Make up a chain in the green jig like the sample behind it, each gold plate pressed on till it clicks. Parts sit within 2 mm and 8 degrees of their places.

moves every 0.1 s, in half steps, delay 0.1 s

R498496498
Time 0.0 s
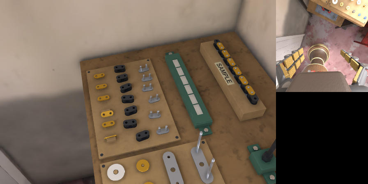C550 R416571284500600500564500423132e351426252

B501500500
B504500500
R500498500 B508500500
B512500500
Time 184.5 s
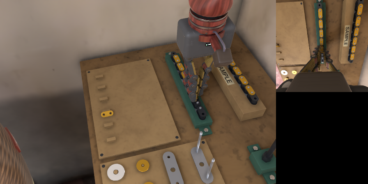C550 R525614350500600501597500523008e467460325

R495514497
R493520496
R488526497
R487534495
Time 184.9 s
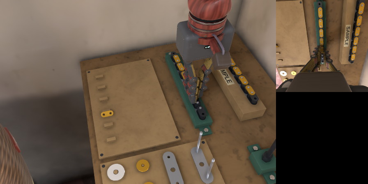C550 R525615350501600501597499523008e468461325

R487538495
R487538495
hold
R487536495
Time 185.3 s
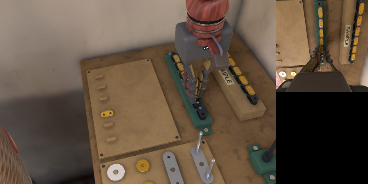C550 R525616350502600501597498523008e468462326

R493520496
R496504499
R498500500
hold
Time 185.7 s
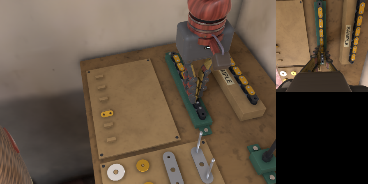C550 R525616350500600500597500523008e468462325

hold
hold
R496486499
R492474498500504500516
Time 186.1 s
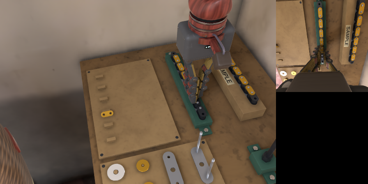C550 R525616350500600501597500523008e468461325

R472472496500522500500
R446480492500542500500
R428484491500558500500
R419488489500566500500
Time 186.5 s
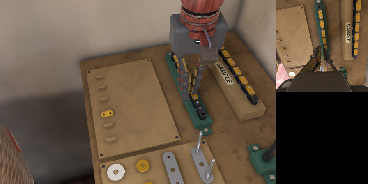C550 R515611349501600501600499495010e461454324

R411492487500576500500
R403498487500584502500
R398504488500588502500
R399510486500586502500
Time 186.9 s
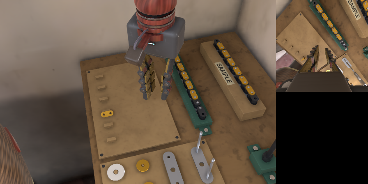C550 R495611346501600500579499439023e452448324

R406512488500580500500
R417514488500572500500
R427518488502564502500
R441518491502554502500
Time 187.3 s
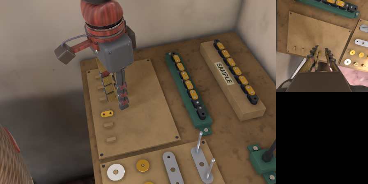C550 R478614344502600500541499409023e446447325

R464518494500530502500
R488514497500510500500
hold
R500500498
